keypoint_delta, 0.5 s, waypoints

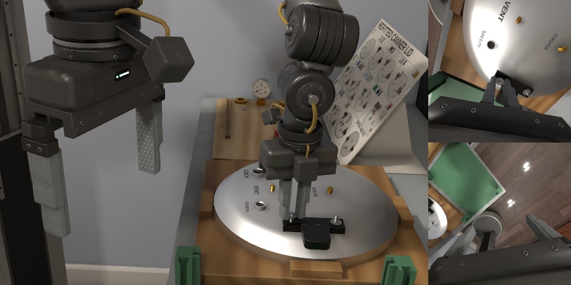R -89 232 394, 0 100 0, -50 0 -86, 110. L 135 459 714, 0 100 0, 98 0 21, 17. Base. Camera 567, 1 43 90, 100 -2 0

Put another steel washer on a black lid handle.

R500500500 L500510500492500497510500501 B500500500
